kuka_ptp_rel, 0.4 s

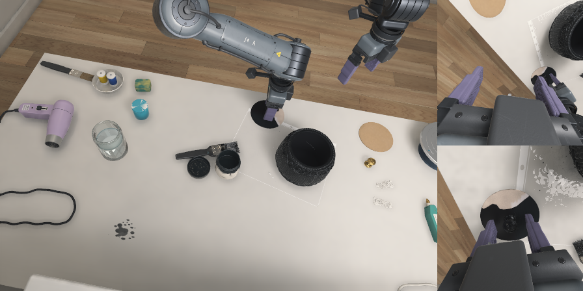R joints 36 43 -83 102 -63 -43 86, 290 -194 29, 0 0 -100, 76 -65 0, 53. L joints 10 -6 -38 103 4 -115 35, 392 -21 220, 0 0 -100, 0 -100 0, 94. Torso joints 536. Base. Camera 659 -675 799, -38 30 -88, 51 86 8

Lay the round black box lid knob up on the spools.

R: PTP_REL {A1 -0.42, A2 -0.36, A3 -0.26, A4 -1.29, A5 1.45, A6 0.06, A7 -1.45}
